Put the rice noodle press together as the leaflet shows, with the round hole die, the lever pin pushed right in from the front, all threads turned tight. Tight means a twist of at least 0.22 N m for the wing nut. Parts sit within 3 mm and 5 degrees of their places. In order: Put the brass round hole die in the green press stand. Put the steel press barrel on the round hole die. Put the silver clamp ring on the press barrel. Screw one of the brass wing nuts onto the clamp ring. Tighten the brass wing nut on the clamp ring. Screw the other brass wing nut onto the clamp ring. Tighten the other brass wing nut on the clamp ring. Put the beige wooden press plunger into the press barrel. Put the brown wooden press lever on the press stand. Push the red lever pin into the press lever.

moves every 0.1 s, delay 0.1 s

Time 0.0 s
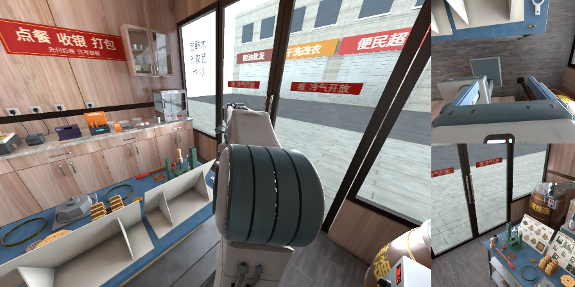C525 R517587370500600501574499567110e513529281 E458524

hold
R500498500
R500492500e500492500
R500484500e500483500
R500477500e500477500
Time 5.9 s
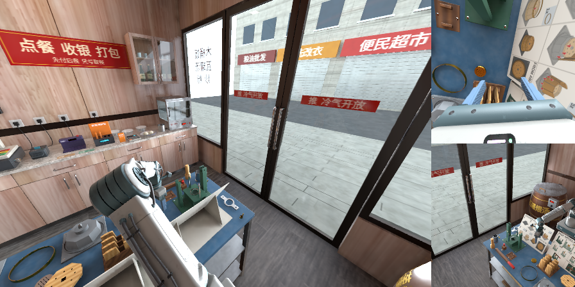C525 R422659393501600500583499444078e444563316 E458524

R452537512500519501500
R455538512501518501500
R465538509501514501500
R477536506500509500500
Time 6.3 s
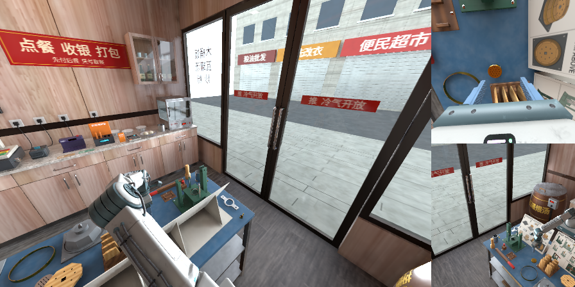C525 R403675397500600500564499423075e433581322 E458524

R489527504500505500500e492525506
R496519502e495515502
R499511501e497508500
R500506501
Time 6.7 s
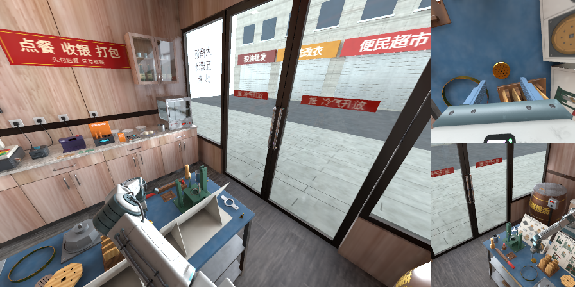C525 R396687398501600499557499418075e429593325 E458524

R500502501
hold
hold
hold
hold
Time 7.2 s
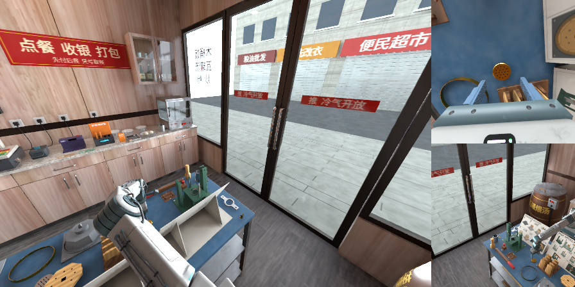C525 R396689399500600500557500418075e429594325 E458524

R500510501
R501522502
R502532503
R502532503
R501527502
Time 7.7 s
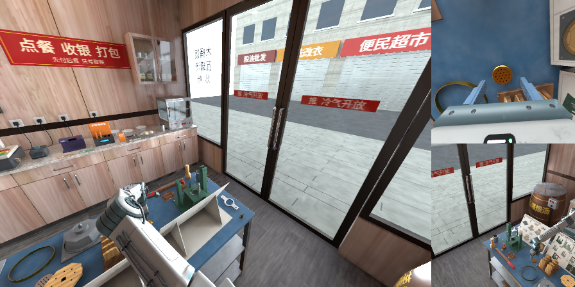C525 R396696399500600500557500418075e428598327 E458524

R500519501
R500509500
hold
hold
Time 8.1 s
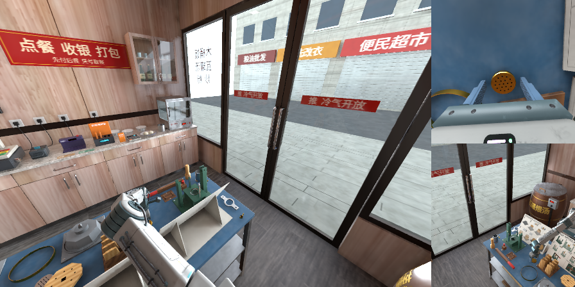C525 R397705400500600500557499418075e428604329 E458524

R500500500500500501460
R500500500500500501460
R501500500500500500460
R500500500500500500490
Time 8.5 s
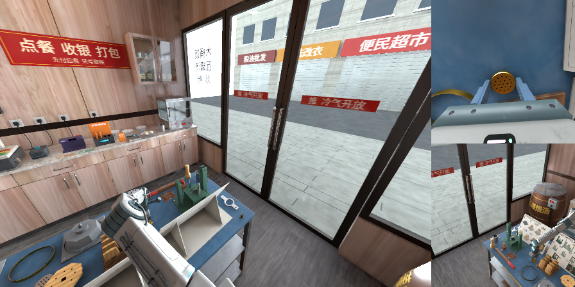C525 R397705400500600500557500418055e428603329 E458524

R500500500500500500490
R500500500500500500490
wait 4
R500488500
R501473499
R504455496500497500500
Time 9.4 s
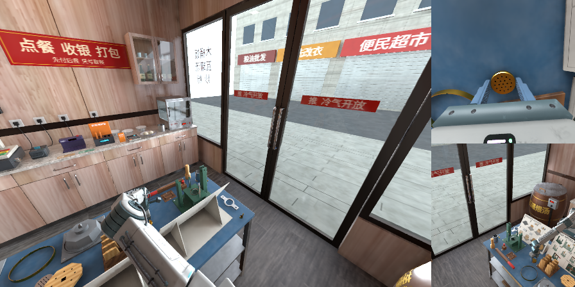C525 R397704400500600500557500418055e428603329 E458524

R508446491500494500500
R512442486500491500500
R517443481500487500500e510451475
R522446475500483500500
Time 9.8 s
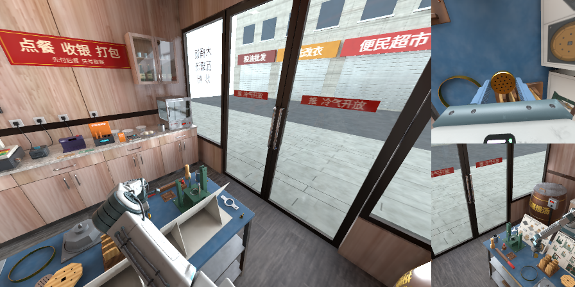C525 R400684397500600500563500422055e431587324 E458524

R526450471500480500500
R528453468500478500500
R529455467500477500500
R530456466500477499500
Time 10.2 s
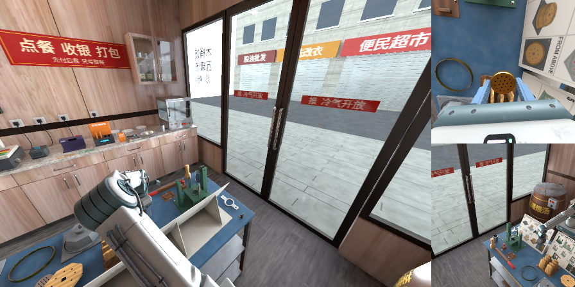C525 R409664386499600501581501441055e438566312 E458524

R531456466500477499500
R531455466499477499500
R530455466499477500500
R530456467500477500500
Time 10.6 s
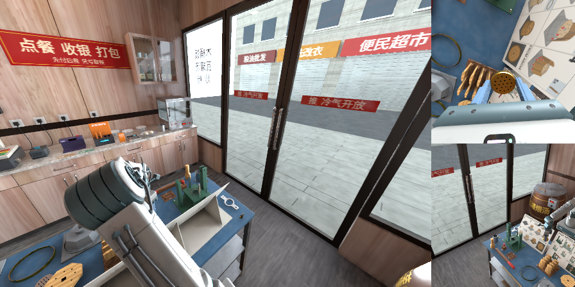C525 R421646372500600500595500470055e454548300 E458524

R529458469500478500500
R526463472500481499500
R521469477500484499500
R515477483500488499500
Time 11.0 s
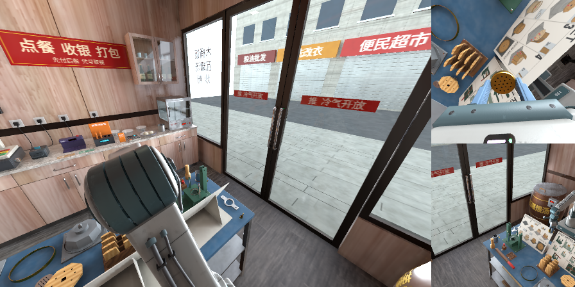C525 R432630360500600500600500499055e474535290 E458524

R510484489499492500500
R505492495499496500500
hold
R500499500
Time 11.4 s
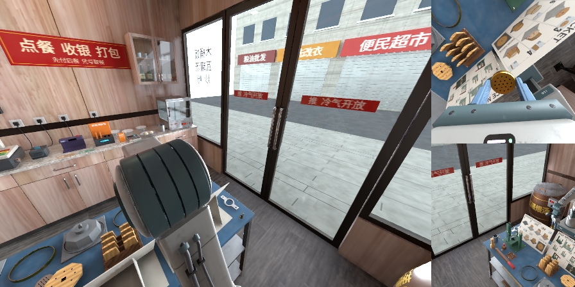C525 R437623354500600500599500512055e485532287 E458524

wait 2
B500500498
B499500494
B498500486
B497500477
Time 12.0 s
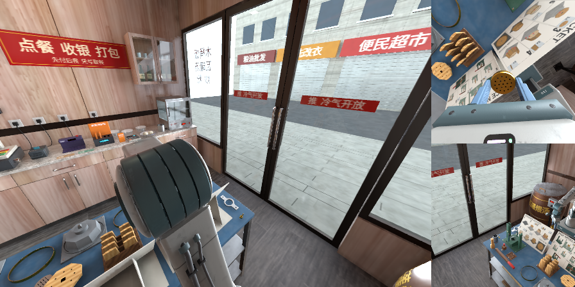C525 R437623354500600500599500512055e485532287 E458524

B496500469
R501499501 B495500462
B494500455
B493500448
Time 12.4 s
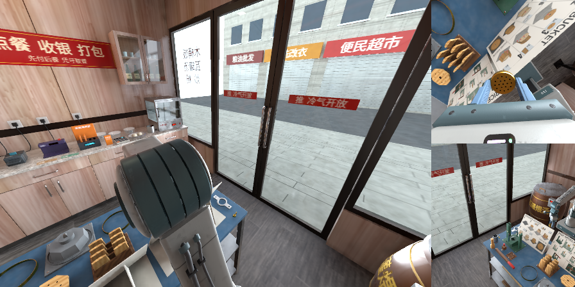C525 R437623354500600500599500512055e485532287 E458524

B492500442
B491500437
B490501432
B490501426
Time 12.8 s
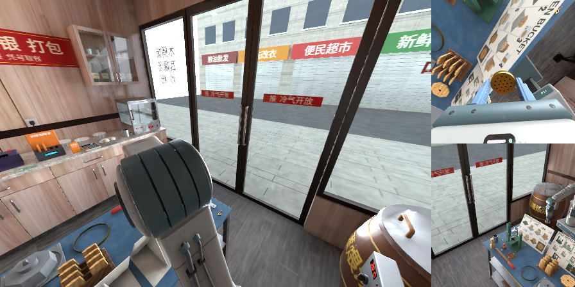C525 R437623354500600500599500512055e485532287 E458524

R501499500 B489501421
B489501418
B488501415
B488501412
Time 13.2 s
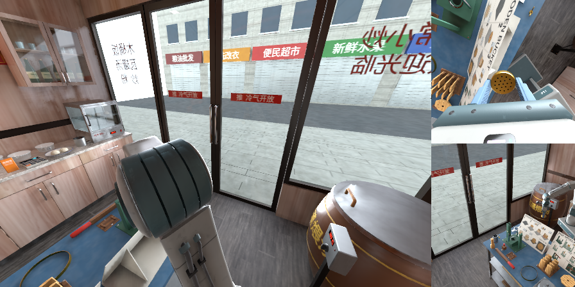C525 R437623354500600500599500512055e485532287 E458524

B488501410
B488501409
B488501409
B487501409
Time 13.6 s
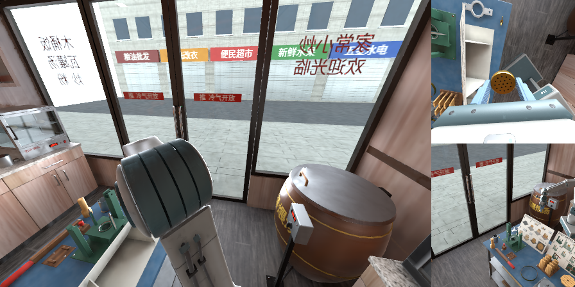C525 R437623354500600499599500512055e485532287 E458524

B487501409
B488501411
B489501413
B489501417
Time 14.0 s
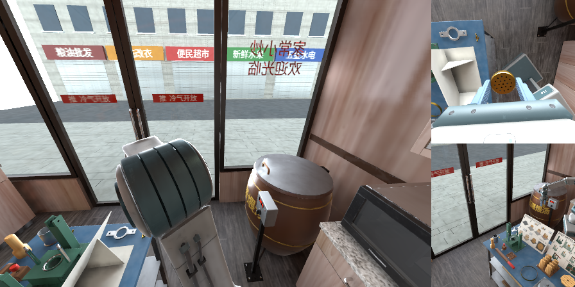C525 R437623354500600500599500512055e485532287 E458524

B489501420
B489501425
B490501429
B491501435
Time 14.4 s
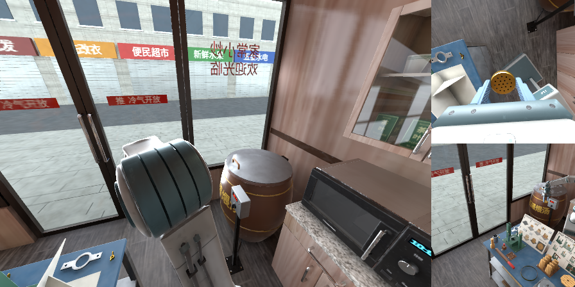C525 R437623354500600500599500512055e485532287 E458524

B492501441
B493501448
B494501454
B495501461
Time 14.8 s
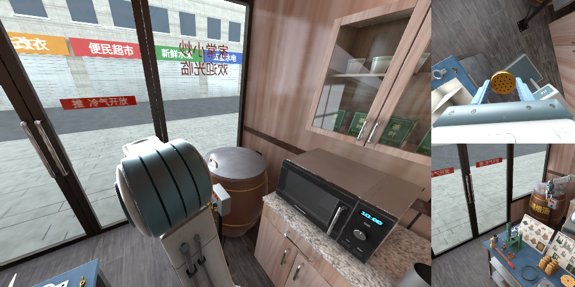C525 R437623354500600500599500512055e485532287 E458524

R499499500 B495501468
B496501476
B498501483
R499500499 B499500491
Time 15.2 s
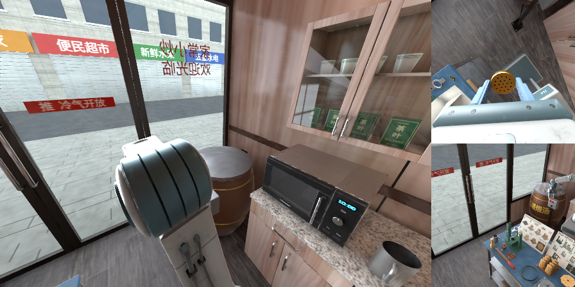C525 R437623354500600500599500512055e485532287 E458524

B501500497
B506500500
B514500501
B522500501
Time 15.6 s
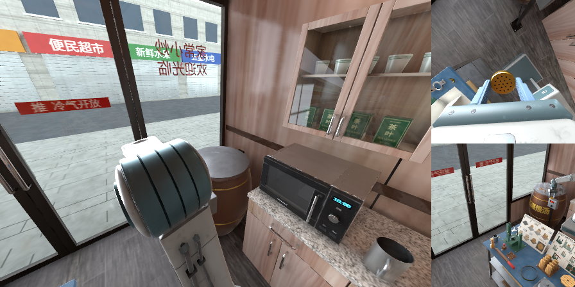C525 R437623354500600500599500512055e484532288 E458524

B530500501
B537500501
R500499501 B543500501
B549500502
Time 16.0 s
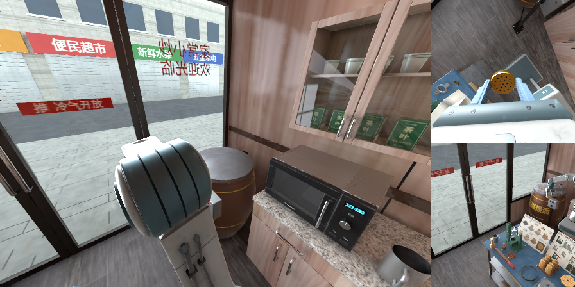C525 R437623354500600500599500512055e484532288 E458524

B555500503
B561501505
B565501506
B569501505
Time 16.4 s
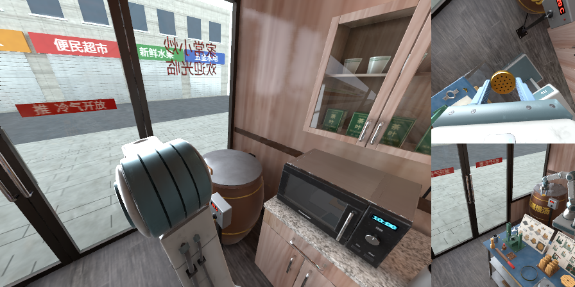C525 R437623354500600500599500512055e485532287 E458524

B572500503
B575500504
B577501506
B577501507
